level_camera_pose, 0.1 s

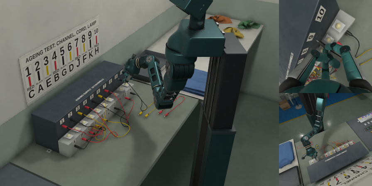R -62 1058 1818, -44 87 23, 77 50 -40, 13, tips 0 29 105, 6 4 149, -8 4 149. Base. Camera 2009, 1 53 84, 100 -3 0
R484765705456587523577550460013t500500500i500500500m500500500 B500500500

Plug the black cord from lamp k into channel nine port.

R484765705456587523577550460001i491496495m510495494
